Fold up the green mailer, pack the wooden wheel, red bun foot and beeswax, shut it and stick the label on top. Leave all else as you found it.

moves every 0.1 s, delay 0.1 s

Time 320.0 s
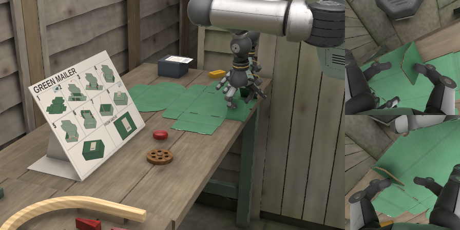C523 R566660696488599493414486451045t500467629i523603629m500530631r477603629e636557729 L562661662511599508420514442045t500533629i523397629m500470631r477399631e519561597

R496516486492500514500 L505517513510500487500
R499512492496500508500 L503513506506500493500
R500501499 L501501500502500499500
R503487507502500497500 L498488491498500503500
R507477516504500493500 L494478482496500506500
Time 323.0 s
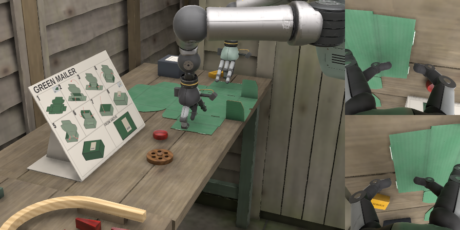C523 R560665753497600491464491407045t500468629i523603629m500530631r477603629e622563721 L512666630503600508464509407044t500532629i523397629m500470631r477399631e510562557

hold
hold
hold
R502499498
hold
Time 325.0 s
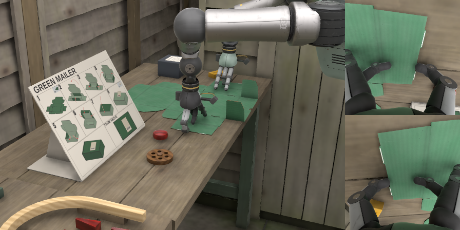C523 R558670750500600499464499407048t500465630i523603629m500530631r477603629e620566719 L513671634501600501464501407048t500536630i523397629m500469630r477399631e510565566

R499487492513500495500t500503500m500499500 L503487506486500505500t500494499r500498499e509486548
R498486490512500495500t500506498i500498502m500494498r500498502 L504487508487500505500t500493498r500498498e511489546
R496486488511499496500t500509497i500495505m500490496r500495505 L505486510489500505500t500492497e513492542
R496486487t500506497i500499500m500501500r500499500 L506485512i500499499
R495485485499500500500t500507497i500501499r500501499 L506484513500501500500t500490496i500501500
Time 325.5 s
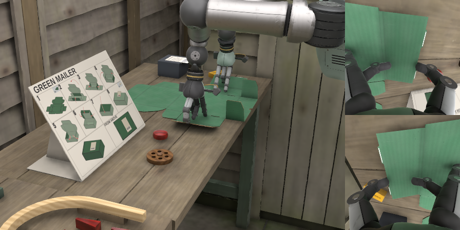C523 R557664747508597522465523409044t500462631i523600631m500524628r477600631e616560717 L514665636492597479465477409050t500537632i523397629m500469630r477397629e515559587

R495484484491500503500t500508496 L507484515509501497500t500488495
R494484482483500506500t500510496m500503501 L508484517517500493500i500499499
R493485481476500509500t500511496 L509485518525500490500t500485494i500496496
R493488480471499512500t500512497 L510487520530501488500t500484494i500496496
R493492480470499512500t500511498 L510491522530501488500t500484496i500496497e493515441
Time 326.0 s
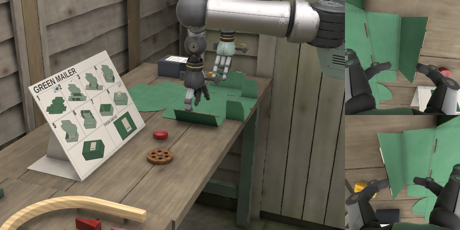C523 R554654739498600495463495407047t500465627i523602629m500530631r477602629e621556720 L516655643502600506464506407048t500536627i523400631m500469630r477397629e512556575

R494496483471500511500t500508501 L510496520528500489500t500489499r500501501e498517448
R495501484479500508500t500504502 L508501517520499492500t500496502i500497497e499517469
R495506483489500504500t500501503 L507506515511500496500t500500503i500499499
R495510482500500500500t500497504 L507510515500500500500t500503504
R495513482508500497500t500495504 L507513516492500503500t500506505
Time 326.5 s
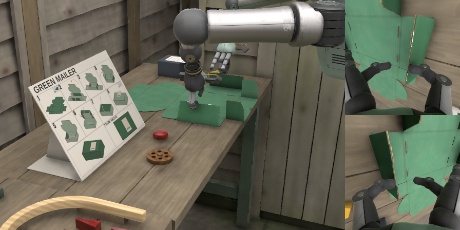C523 R550654730485591461467459415036t500476626i523602629m500530631r477602629e625562723 L521655654515591538467541415035t500522625i523397629m500469630r477398629e510563555

R495513484512500496500t500494503 L507513516489500505500t500507504
R497512487512500496500t500494502 L507512512488500505500t500508504
R499507492507500498500t500494502 L504507506t500508503
R501501498t500495501 L502500500498500501500t500507503
R503494503501500500500t500496501 L499494494
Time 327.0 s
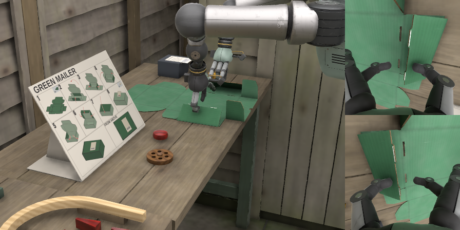C523 R548660724491597477465475410043t500469630i523602629m500530631r477602629e623562722 L523661660509597523465524410043t500531630i523397629m500469630r477398629e511563574

R505488508 L497488489t500503501
R508485516501500499500t500498500 L494485483499500501500
R510485521503500498500 L492485478497500501500
R511487524504500498500 L491487475496500501500e499488487
R508489525504500499500t500501500e495491496 L489488475495500502500
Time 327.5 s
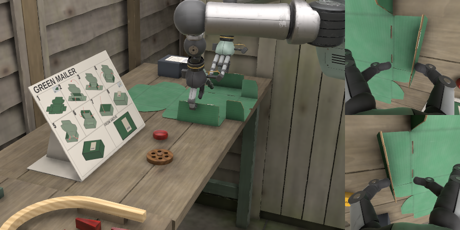C523 R551653732493598481465479409047t500465630i523602629m500530631r477602629e624558723 L520654651508598520464521409047t500534631i523397629m500469630r477398629e510560568

R491484520505503501500t500502499 L481484490497500504500t500498498
R472480514505506503500 L471481508499500505500
R461488510507510505500t500502499 L465489518499499509500t500498498
R458500509510513507500 L463500521499499513500
R461514508510513509500 L468514520500500514500
